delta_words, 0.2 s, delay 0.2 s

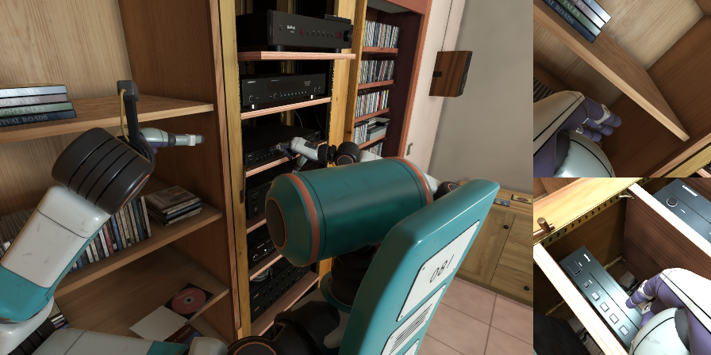R 46 312 911, -68 60 42, -63 -77 7, 64, tips 15 -11 122, 16 100 119, 7 36 86, -9 31 78, -18 32 71. L -174 125 498, 48 14 87, 88 -7 -47, 93, tips 15 10 122, 21 -103 119, 4 -105 123, -13 -106 119, -28 -102 98. Camera 740, -1 38 92, 100 1 0

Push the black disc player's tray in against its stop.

R left 12 down 8 away 12 tipnear 1 tipright 1t500500500i498500500m500499500r500500499l501500500 L right 1 near 2
